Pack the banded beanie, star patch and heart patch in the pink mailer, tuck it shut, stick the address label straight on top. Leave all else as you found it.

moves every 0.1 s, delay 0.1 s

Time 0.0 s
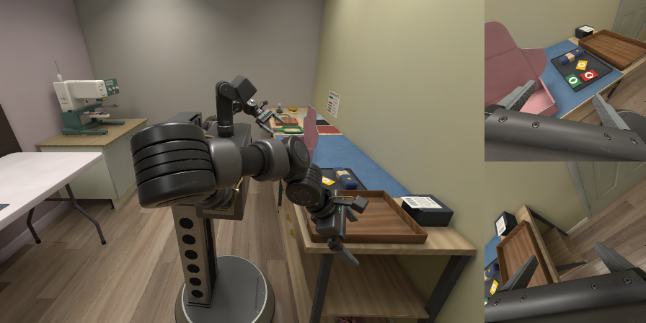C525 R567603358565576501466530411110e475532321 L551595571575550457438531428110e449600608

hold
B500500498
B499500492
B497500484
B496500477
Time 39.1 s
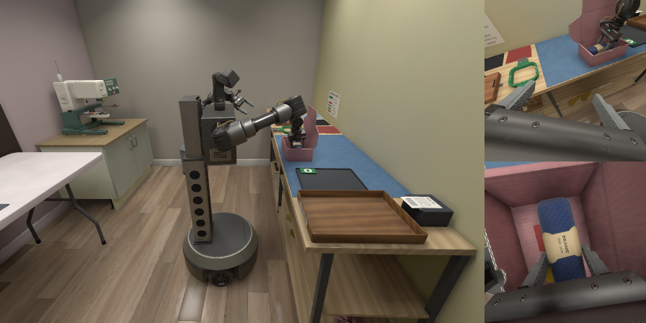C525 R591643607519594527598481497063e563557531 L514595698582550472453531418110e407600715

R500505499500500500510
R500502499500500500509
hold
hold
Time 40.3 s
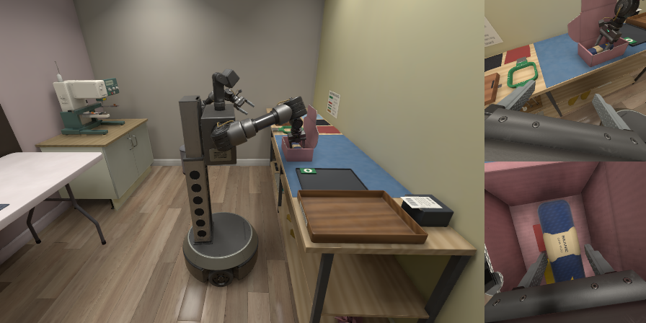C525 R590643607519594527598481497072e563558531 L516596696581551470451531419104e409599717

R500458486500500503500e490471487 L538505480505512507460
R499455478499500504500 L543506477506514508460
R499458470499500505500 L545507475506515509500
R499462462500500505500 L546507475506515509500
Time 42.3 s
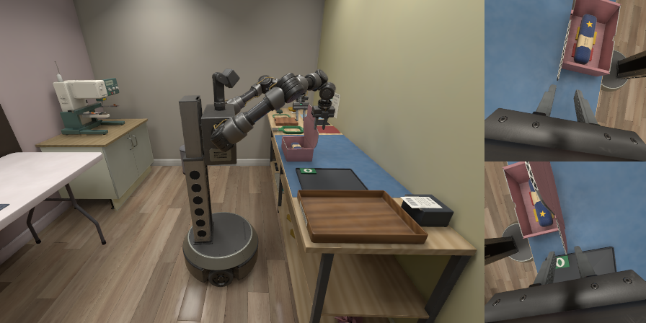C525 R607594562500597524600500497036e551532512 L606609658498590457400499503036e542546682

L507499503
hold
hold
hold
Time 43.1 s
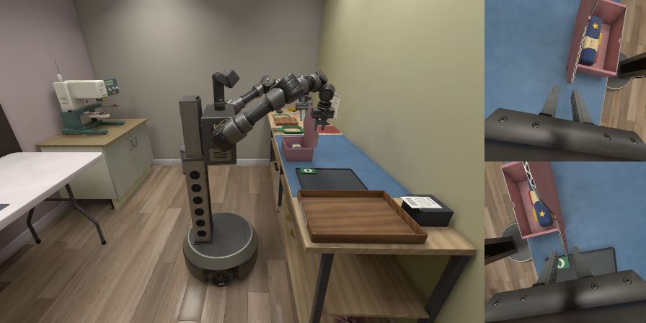C525 R607597563500597524600500497024e551533511 L610609656498591458400500503024e545546677

R500522505 L499502485
R500520504 L499504488
R500514504 L499504493
R500507502
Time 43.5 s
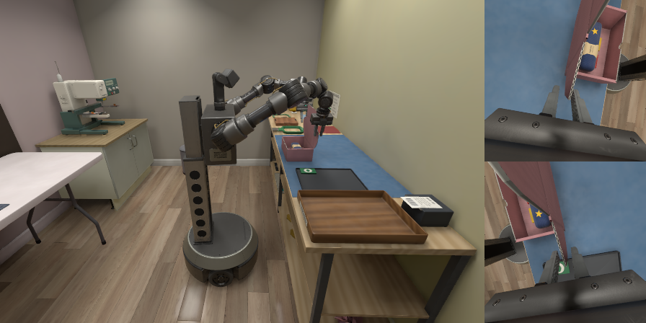C525 R607606565500597524600500497024e555537509 L610610650498591458400500503024e544546678

R500503501 L499500500
hold
hold
R500500500500500500476 L500500500500500500476
hold
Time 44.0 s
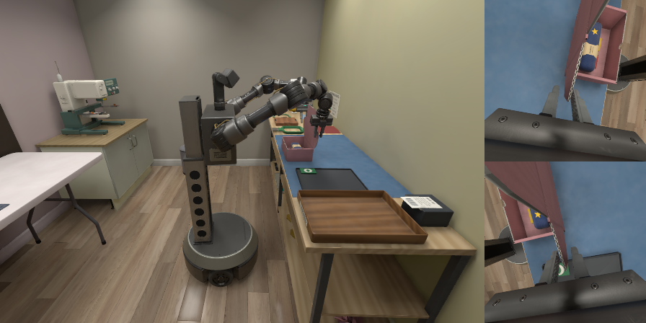C525 R607607565500597524600500497024e555539509 L610610650498591458400500503024e544546679

L500500500
hold
hold
hold
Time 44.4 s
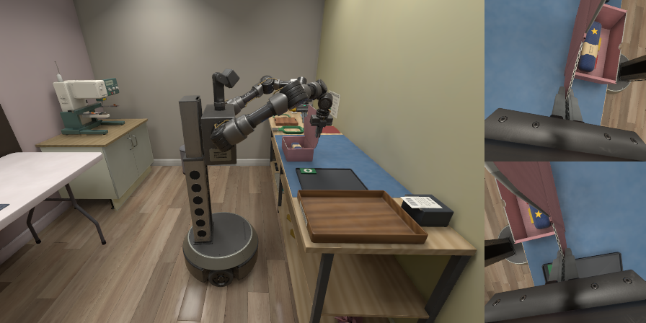C525 R607607565501597524600500497002e555539509 L610610650498590457400500503002e544547679

hold
R498500500500503500500 L499500500500497500500
R497500500500506500500 L497500499500494500500
R495500501500510500500 L493501499500490500500
R493500502500514500500 L491501499500486500500
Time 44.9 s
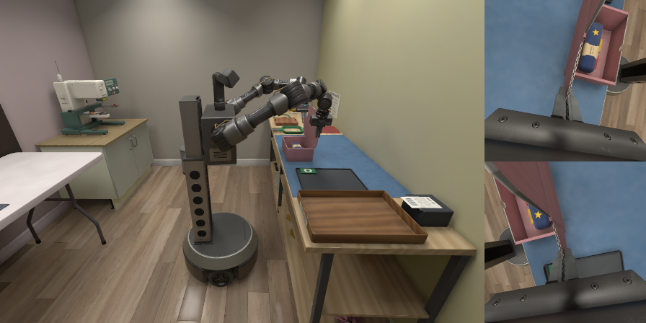C525 R607607565502597524600500493002e555539508 L609610650500591458400500499002e543547681

R493500502500517500500 L490501499500483500500
R493500503500519500500 L490500498500482500500
R493500504500519500500 L490500497500481500500
R494500504500519500500 L491500496500481501500
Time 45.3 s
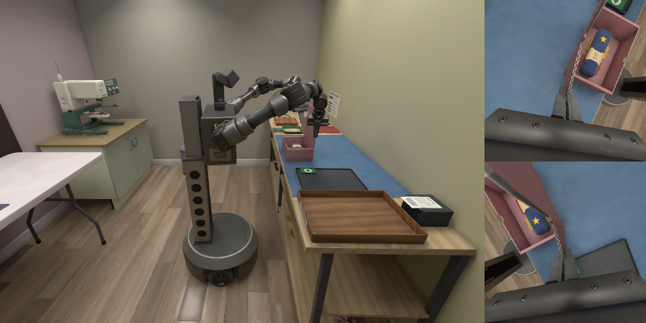C525 R604607566508597523595500469002e555539503 L605610650511591459403500476002e536550694

R494500504500519501500 L492500495499481501500
R495500504500519500500 L492500495499482500500
R496500505500519500500e497494505 L493500494500482500500
R496500506500519500500e495491508 L493500493500481500500
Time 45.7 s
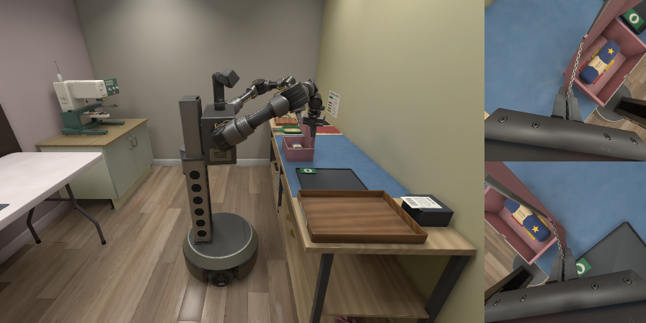C525 R601607567515597520581500442002e555539503 L602610648523591464415501447002e531553703

R496500506500519500500e496493509 L493500493499481500500
R496500506500519500500e498496510 L493501492499482500500
R496500507500519500500e498494511 L494501492499482500500
R497500507500518499500e496492513 L495501491499482499500
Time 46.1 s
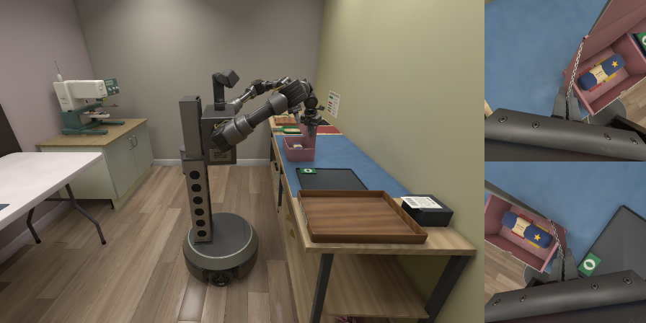C525 R600607570520597516564499423002e554537505 L599610645532590471431501428002e530553704

R497501507500518499500e496493513 L495501491499481499500
R496501508500518498500 L495502491499481498500
R497501507501518498500e497495515 L496502490499482498500e503490490
R497502508501518497500e495492516 L496503490499482497500e502485487
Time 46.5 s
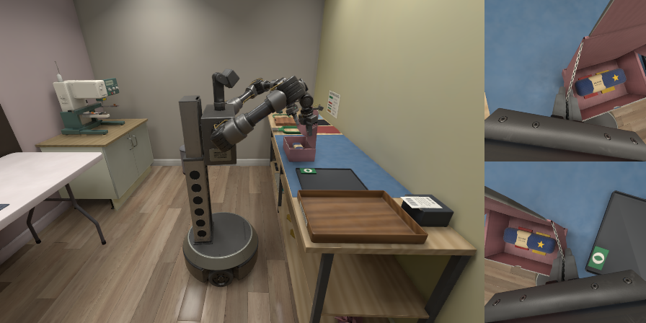C525 R598608573525596510541499409002e552534511 L597611641540589480454501411002e531552702

R497502508501518496500e496494517 L496503490498482497500e504487486
R496502508501518496500e498497516 L496504490498483496500e506491486
R497503508501517494500e496495515 L496505490498483494500e505490484
R496505507502516492500e492492516 L496507491497484492500e504487483
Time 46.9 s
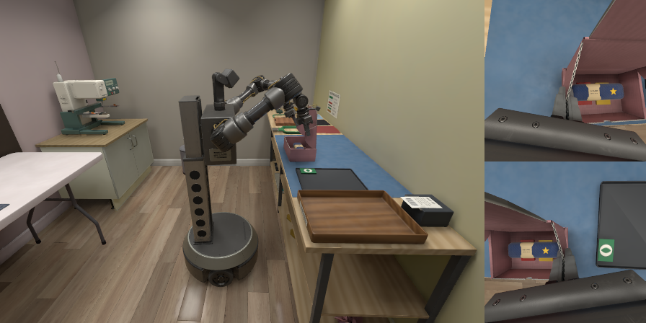C525 R597608576532595504515499401002e551532517 L595612637549587491479502402002e532546696

R494507506501513489500 L495509493497487489500e504490485
R492509505501510487500 L495512494497490487500e505493485
R492511504500507484500 L496514497497493485500e506494485
R493512502500504483500 L496515499498496484500e509499485
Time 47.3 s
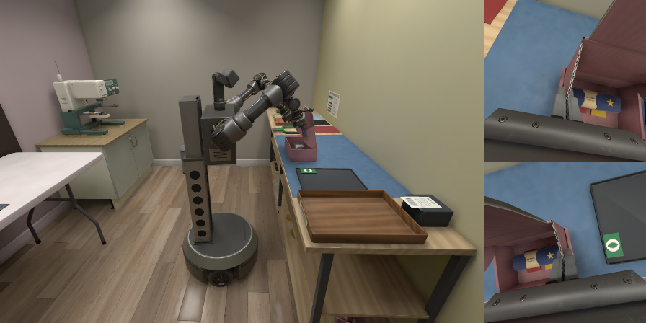C525 R594611578548588498495501400002e548530524 L593615634564577499499500400002e534542690

R493512501499502483500e492496524 L496516500499498484500e514505482
R494512500499501484500e488494530 L496516500499499485500e516503474
R495509500499500488500e490496526 L497513500499500489500e513499472
R497506500500500493518e495500517 L499508500500500494500e509497477
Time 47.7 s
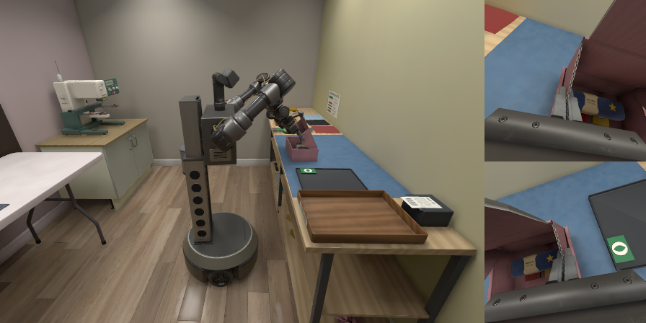C525 R591616579568573497492503400002e545528534 L592621634581558500501497400002e540542682

R499503500500500497500 L500505500500500498500e504499488
R500501500 L501503500
hold
hold
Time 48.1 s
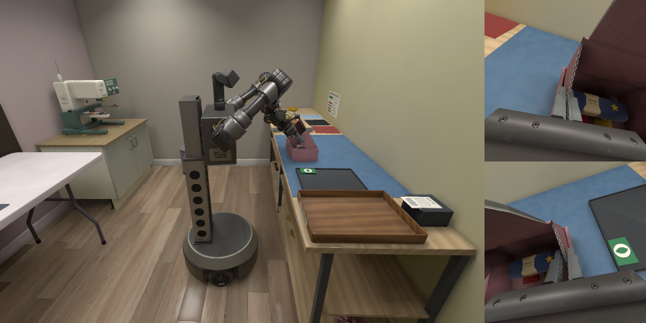C525 R591618579573568497493503400018e543528539 L591622633585552499501497400002e542541675

hold
hold
hold
R497497501499499500500
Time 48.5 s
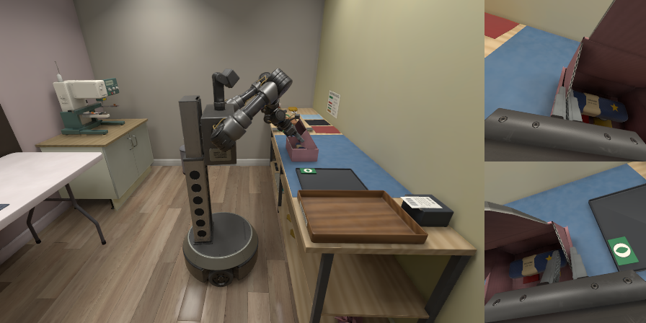C525 R591618579573568497493503400020e543528539 L591622633585552499501498400002e542541675

R493494501498497501500
R488487501497493501500
R484481502496490501540
R482475502495487501540
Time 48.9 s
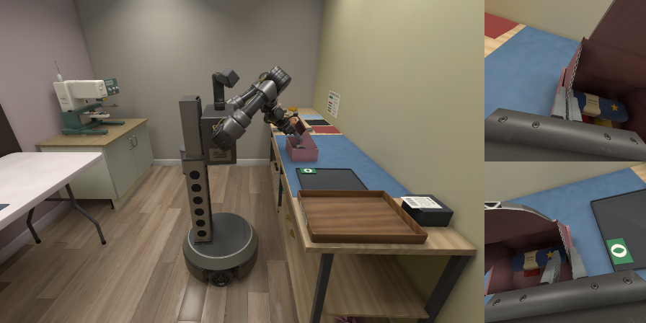C525 R587614579573569500500500400020e542526537 L591622634585552499501498400002e542541675

R483472501493485501540
R487471500493484501540
R490471501493483502540
R494472502493483502527
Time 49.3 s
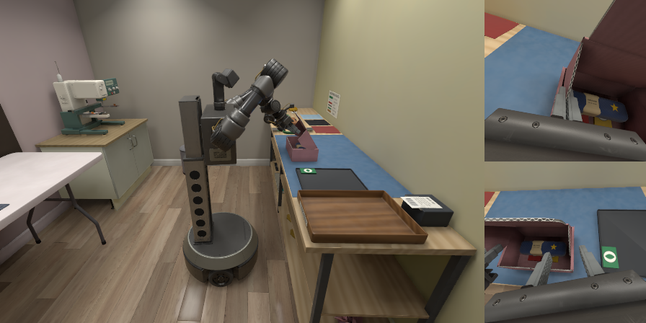C525 R580602579571570509522490403060e536517527 L591622633585552499501498400002e542541675

R498474504492483502500e490491472
R504477506492483502500e494495476
R509479509493483501500e499499479
R512481510493483501500e503502483
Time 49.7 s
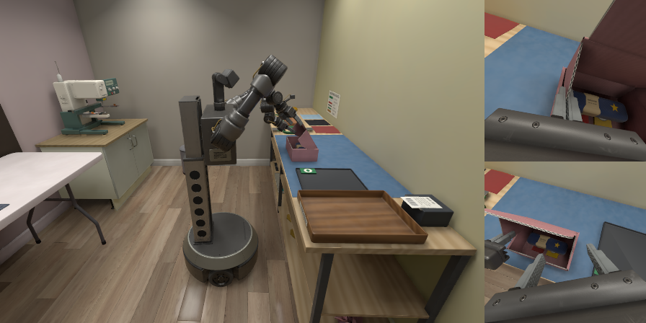C525 R580591581566573518546480413080e532514515 L591622633585552499501498400002e542541675

R513482510493482502500e503502487
R513482510493482502500e502502490
R513482510493483501500
R513481511492483501500
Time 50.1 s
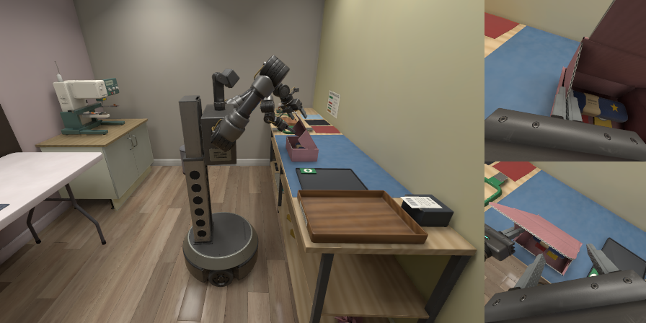C525 R585583586558577526567473431080e533514509 L591622633585552499501498400002e542541675

R513482510492483501500
R512482510493483501500
R513482510493482501500
R514485511493482501500
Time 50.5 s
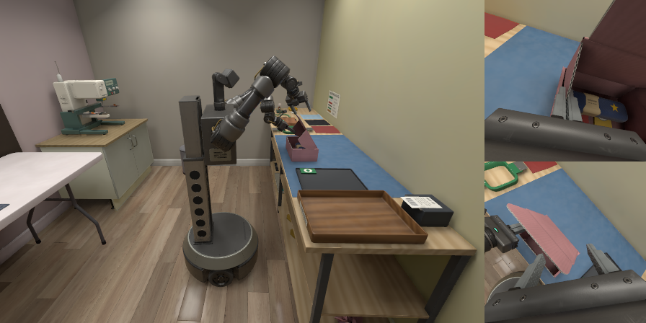C525 R590575590550581531582468453080e534515510 L591622633585552499501498400002e542541675

R515491513493483501500
R517503515492483501500
R518513518492483501500
R516521518494486501500
